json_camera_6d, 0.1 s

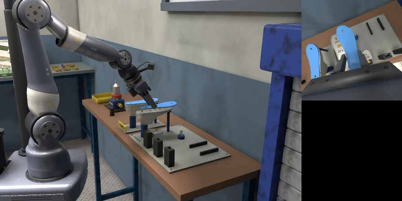R 3 13 1204, 52 73 44, 38 27 -89, 37. Base. Camera 1389, 0 -96 -29
{"arm": {"position": [0.003, 0.013, 1.204], "rotation": [0.768, -0.626, 0.136, 0.375, 0.267, -0.888], "gripper": 0.037}, "base": [0.000, 0.000, 0.000]}

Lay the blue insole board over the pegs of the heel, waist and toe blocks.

{"arm": {"position": [-0.007, 0.008, 1.225], "rotation": [0.771, -0.625, 0.124, 0.367, 0.276, -0.889], "gripper": 0.031}, "base": [0.000, 0.000, 0.000]}
